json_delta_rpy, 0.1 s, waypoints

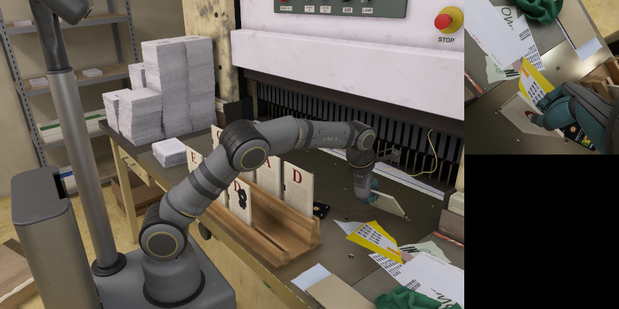R 631 -87 1007, 79 16 -59, -58 -13 -80, 2, tips 13 30 104, 18 45 105, 4 45 105. Base. Camera -119 -687 1565, 42 80 -42, 87 -49 -6

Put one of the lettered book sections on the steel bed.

{"arm": {"position": {"x": -0.6, "y": -0.6, "z": 0.0}, "rotation": {"roll": 0.0, "pitch": 0.0, "yaw": 0.1}, "grip": 0.00, "thumb": {"thumb_x": 0.0, "thumb_y": 9.2, "thumb_z": -2.8}, "index": {"index_x": -1.1, "index_y": -4.3, "index_z": -1.3}, "middle": {"middle_x": 0.1, "middle_y": -2.5, "middle_z": -1.1}}, "base": {"forward": 39.3, "left": 19.0, "turn_left": 2.5}}
